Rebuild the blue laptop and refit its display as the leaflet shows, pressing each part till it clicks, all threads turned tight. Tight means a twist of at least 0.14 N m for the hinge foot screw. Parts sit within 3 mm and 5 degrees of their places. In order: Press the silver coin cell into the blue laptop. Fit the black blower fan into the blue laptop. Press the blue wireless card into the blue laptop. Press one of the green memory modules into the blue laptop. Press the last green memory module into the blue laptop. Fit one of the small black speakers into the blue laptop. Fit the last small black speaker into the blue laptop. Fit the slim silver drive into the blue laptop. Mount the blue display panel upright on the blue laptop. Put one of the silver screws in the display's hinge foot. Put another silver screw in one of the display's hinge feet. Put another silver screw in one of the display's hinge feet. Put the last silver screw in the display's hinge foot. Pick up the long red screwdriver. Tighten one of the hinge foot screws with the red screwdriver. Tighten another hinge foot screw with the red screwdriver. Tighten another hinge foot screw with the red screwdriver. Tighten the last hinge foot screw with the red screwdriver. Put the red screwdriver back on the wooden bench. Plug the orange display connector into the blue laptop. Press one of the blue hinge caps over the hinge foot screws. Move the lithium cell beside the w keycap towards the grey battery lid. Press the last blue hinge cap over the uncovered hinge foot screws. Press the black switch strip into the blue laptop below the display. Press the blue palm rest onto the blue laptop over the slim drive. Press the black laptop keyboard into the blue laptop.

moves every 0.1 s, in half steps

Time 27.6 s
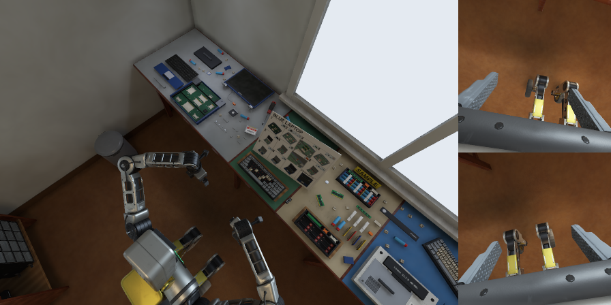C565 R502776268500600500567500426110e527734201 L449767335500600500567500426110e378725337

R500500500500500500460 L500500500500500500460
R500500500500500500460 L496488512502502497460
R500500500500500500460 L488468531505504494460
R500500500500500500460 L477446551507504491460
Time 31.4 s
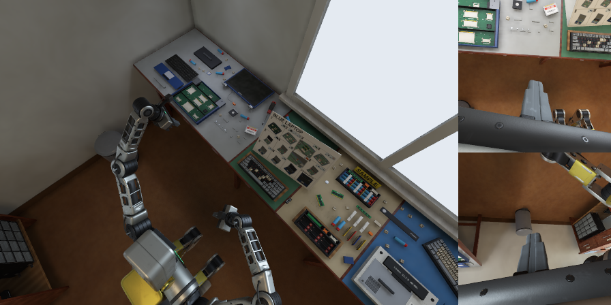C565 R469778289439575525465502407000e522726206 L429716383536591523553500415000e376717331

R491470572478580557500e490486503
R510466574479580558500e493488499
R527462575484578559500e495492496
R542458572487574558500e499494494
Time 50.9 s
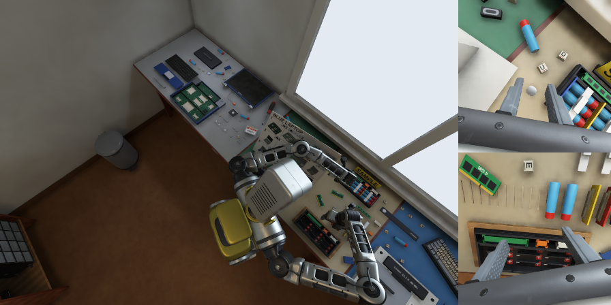C565 R620801281500600500587500451083e608719215 L642807355515586548595500470035e572737359

L500550500e502520491
L500540500498502499500e504518495
L500528500e501512498
L500518500500500500500e500508497
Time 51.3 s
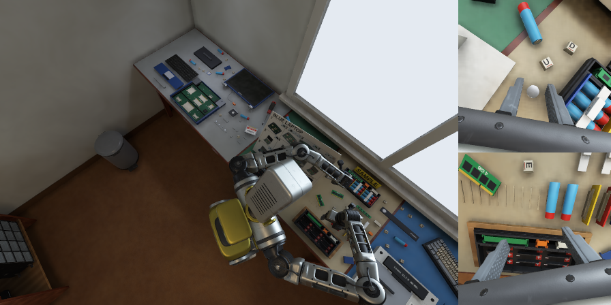C565 R620801281500600500587500451083e608719215 L642816355515587547595500469035e573742358

Le500502497
hold
hold
hold
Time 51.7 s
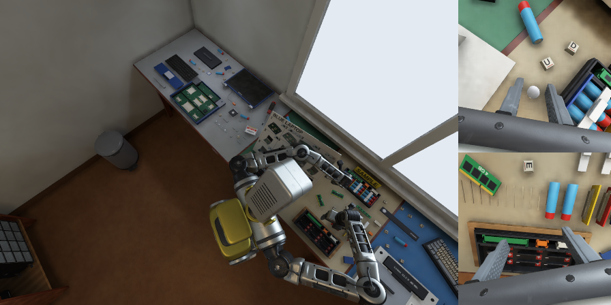C565 R620801281500600500587500451083e608719215 L642816355516586548595500469035e573742358

L500502500500500500465
hold
hold
hold
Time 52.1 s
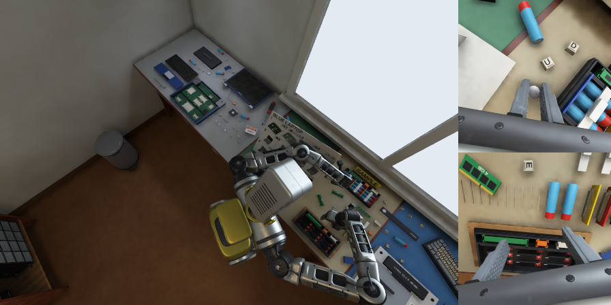C565 R620801281500600500587500451083e608719215 L642816355515586548595500469017e573742358

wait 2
L501490498
L501474498
L500450500
L499438502
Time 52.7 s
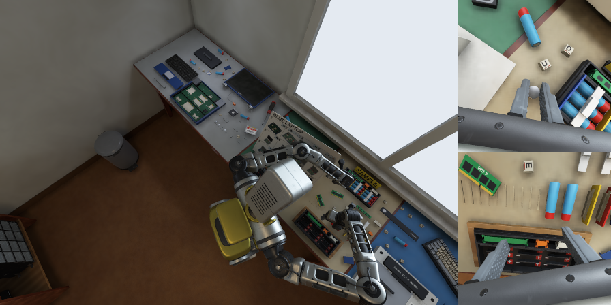C565 R620801281500600500587500451083e608719215 L642811355516586548595500469017e572739359

L500440500
L500452500
L500472500
L499490502
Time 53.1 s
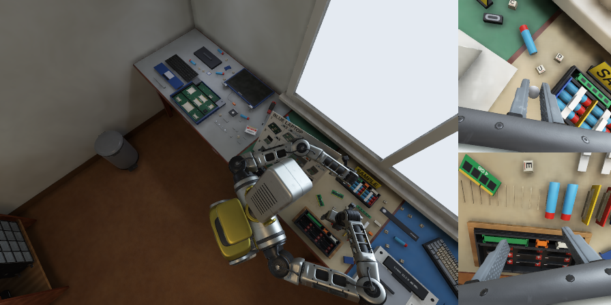C565 R620801281500600500587500451083e608719215 L642800355516586548595500469018e571733360

hold
hold
L504472485497500500500
L507442469493500499500
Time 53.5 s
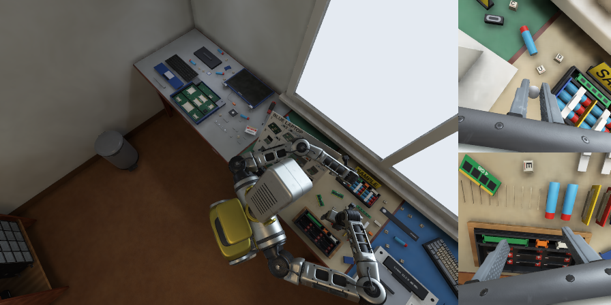C565 R620801282500600500587500451083e608719215 L642798354515587547595500469018e571732360

L507414457491500498500e496458479
L507402452491500498500e495454471
L508394448490500500500e496458461
L508394448488500498500e498462458
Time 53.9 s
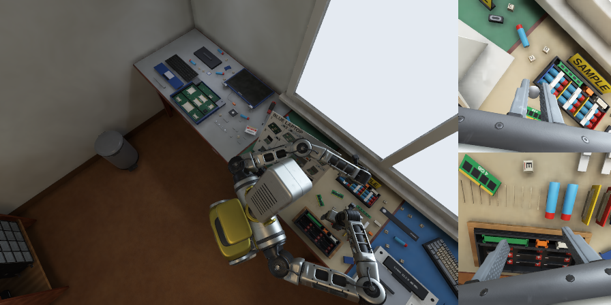C565 R620801281500600500587500451083e608719215 L644778344516590541595497469018e570723354

L506392454488500498500e494464459
R502500504 L499392466488500498500e490462464
R516500525 L487394494491500498500e479456494
R532500553 L473400527495500496500e472448529
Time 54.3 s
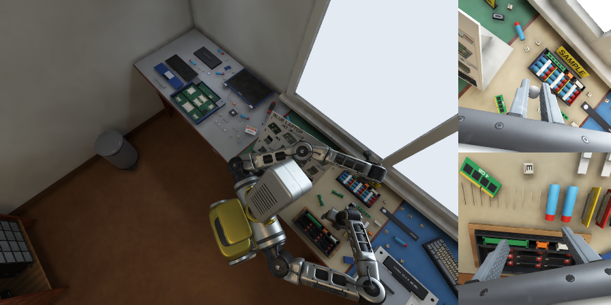C565 R621801282500600500587500451083e609719217 L644758336518592534595493470018e568715348

R546498580 L460422563501500496500e459446567
R554500592 L451446587507500495500e450452588
R558498597 L447466601511498496500
R559498599 L446476606511498496500
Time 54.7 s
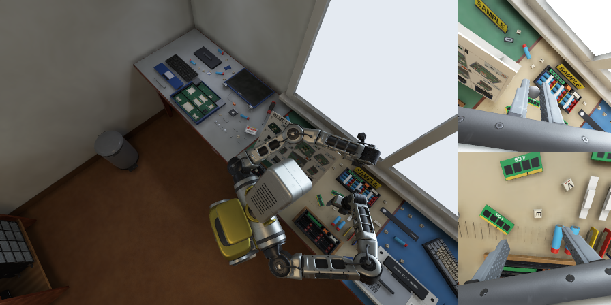C565 R632800302499600500587501451083e612723237 L633742353521590537595490469018e558705365

R559500599 L446482606511498496500
R556502591 L445482607509498495500e434486580
R539516567 L446480606508500496500e430490572
R523530539 L446480606508500496500e430496565
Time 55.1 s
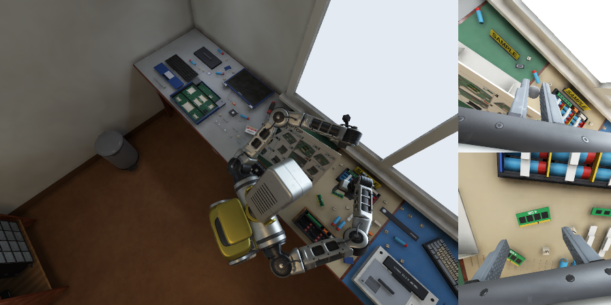C565 R643802321499600500587501451083e611731258 L621738376525587543594489469018e544702382

R512524517 L446482606510498497500e431502560
L446482606510498497500e432508556
L446480606511500496500e432512550
L445482604511500496500e430516546
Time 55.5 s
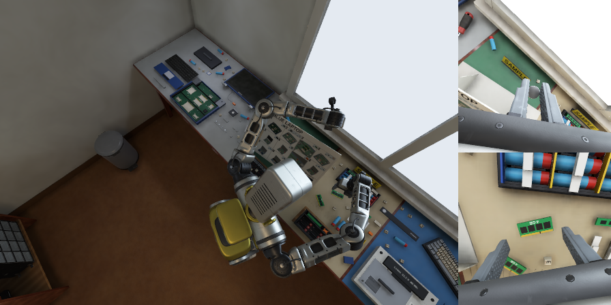C565 R644805323500600500587501451083e611734261 L610734399527583550594488469018e528703395

R501500498 L440486601509498495500e427520544
L433492597509498495500e422528543
L423502590508500496500e418536542
L415512581506500499500e416544538
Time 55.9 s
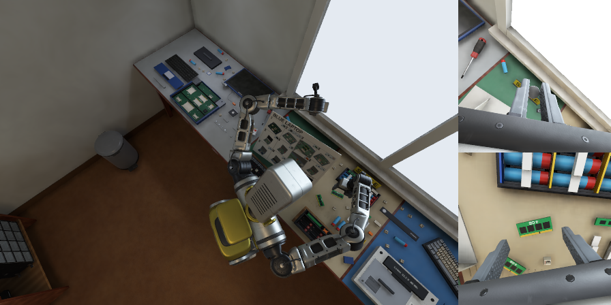C565 R645805323500600500587500451083e611734261 L597732417529579555594487468018e511709404

L407522569e415552532
L403532558500498503500e415560527
L399538547499498504500
L398544539498500506500
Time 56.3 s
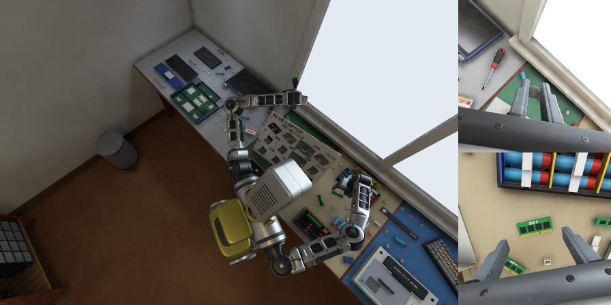C565 R645805323500600500587500451083e611734261 L574738432528578556594488468018e493723410

L397548533496500505500
L397550530496500505500
L394548530
L395548532499498504500
